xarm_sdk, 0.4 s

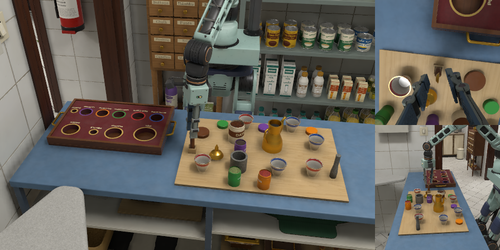R 591 -61 108, 3 -6 -100, -93 -37 0, 36. Base. Camera 1681 76 904, -81 -11 -58, -14 99 0
arm.set_servo_cartesian([590.8, -60.5, 108.2, -179.9, -3.9, -68.6])
arm.set_gripper_position(224)
base.move(0.0, 0.0, 0.0)

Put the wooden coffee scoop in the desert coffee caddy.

arm.set_servo_cartesian([591.1, -60.5, 69.4, -179.8, -4.0, -68.6])
base.move(-0.3, -0.1, 0.0)
